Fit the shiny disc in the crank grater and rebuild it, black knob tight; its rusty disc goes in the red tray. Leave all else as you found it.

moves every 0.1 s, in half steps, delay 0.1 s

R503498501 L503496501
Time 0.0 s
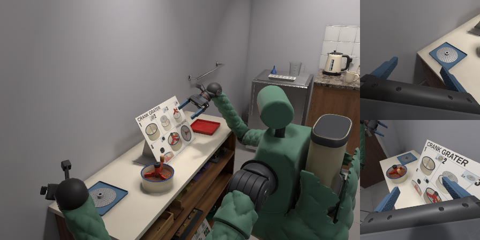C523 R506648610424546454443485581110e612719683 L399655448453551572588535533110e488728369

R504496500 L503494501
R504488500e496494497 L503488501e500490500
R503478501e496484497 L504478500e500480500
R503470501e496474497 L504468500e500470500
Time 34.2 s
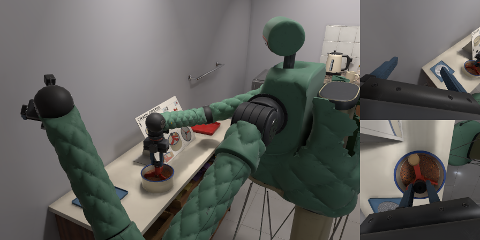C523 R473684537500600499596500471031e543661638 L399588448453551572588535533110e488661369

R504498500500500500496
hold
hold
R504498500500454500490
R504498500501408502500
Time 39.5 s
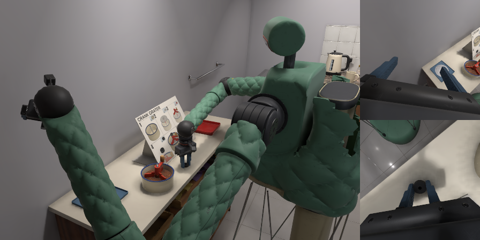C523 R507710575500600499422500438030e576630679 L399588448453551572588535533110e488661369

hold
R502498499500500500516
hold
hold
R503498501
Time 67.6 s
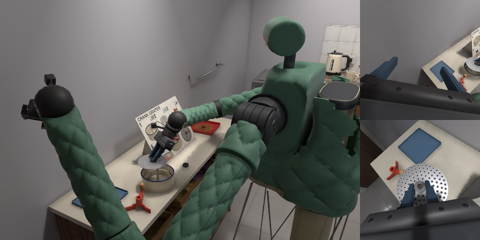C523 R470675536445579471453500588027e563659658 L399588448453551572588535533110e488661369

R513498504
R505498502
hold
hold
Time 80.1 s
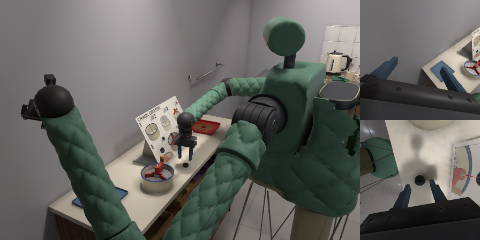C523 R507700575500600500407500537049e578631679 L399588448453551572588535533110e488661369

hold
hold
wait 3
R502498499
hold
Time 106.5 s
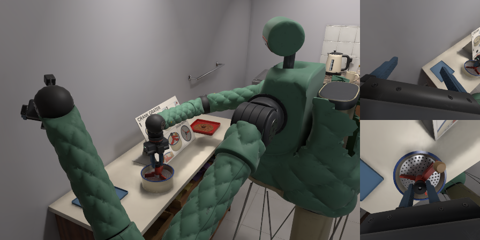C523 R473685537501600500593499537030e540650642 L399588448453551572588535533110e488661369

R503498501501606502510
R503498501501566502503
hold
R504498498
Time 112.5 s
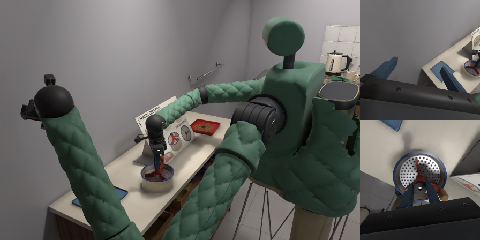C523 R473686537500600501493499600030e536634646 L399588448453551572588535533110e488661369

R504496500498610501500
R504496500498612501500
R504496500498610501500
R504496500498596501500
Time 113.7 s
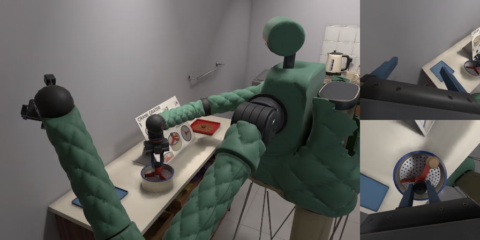C523 R473686537500600500596500529031e540649643 L399588448453551572588535533110e488661369

R504496500500502500515
hold
hold
hold
R503494501500502500506e491492496
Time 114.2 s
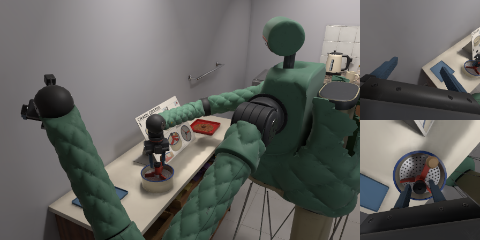C523 R473685537500600500596500529046e540649643 L399588448453551572588535533110e488661369

R502472499e480454506
R503446501501498502511e475428513
R511428508500490509500
R521424514498482514507
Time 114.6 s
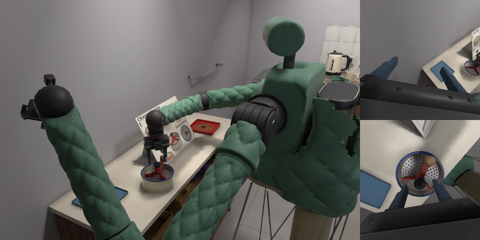C523 R474676538497600500595502531063e537638646 L399588448453551572588535533110e488661369

R528438519498476522500
R532458522497474524506
R534472523496472527500
R533478521498470526506
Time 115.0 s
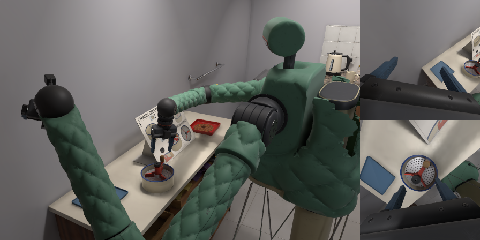C523 R480667542481598496586519548076e545634656 L399588448453551572588535533110e488661369

R533480521498470526500
R533480521498470526505
R533480521498470526500
R533478521498470526506
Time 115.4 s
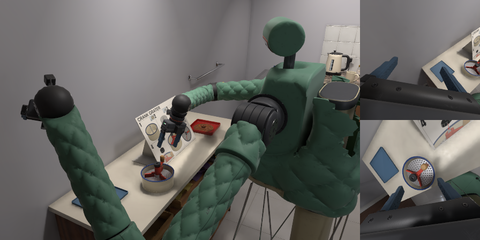C523 R486663547464593488568535565087e557633666 L399588448453551572588535533110e488661369

R533478521498470526500
R535478520498472526505e570498545
R534478518497474524500
R531480516496476522500
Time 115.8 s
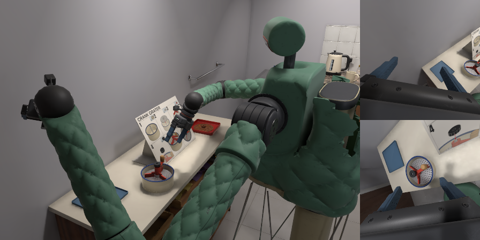C523 R493659551451584478546546576098e572632676 L399588448453551572588535533110e488661369

R524484512498480517500
R516488510499486512500
R509494504499492507500
R505498502499498503503
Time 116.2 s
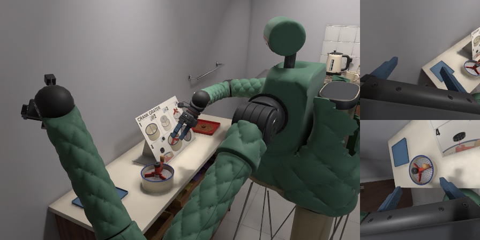C523 R496657553446579471532551580098e581633680 L399588448453551572588535533110e488661369

hold
R503498501500500500500
hold
hold
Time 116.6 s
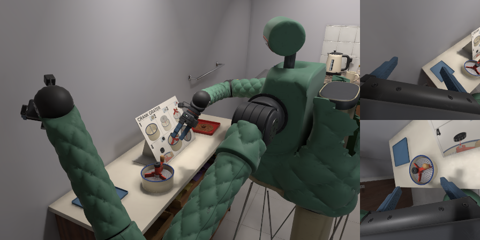C523 R496657553446579471532551580101e581633680 L399588448453551572588535533110e488661369

hold
hold
hold
hold
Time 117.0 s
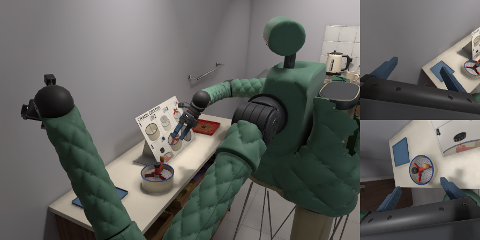C523 R496657553446579471532551580101e581633680 L399588448453551572588535533110e488661369

hold
hold
hold
hold
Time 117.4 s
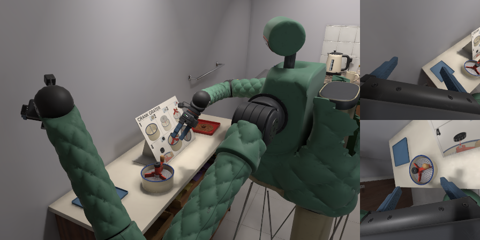C523 R496657553446579471532551580101e581633680 L399588448453551572588535533110e488661369

done
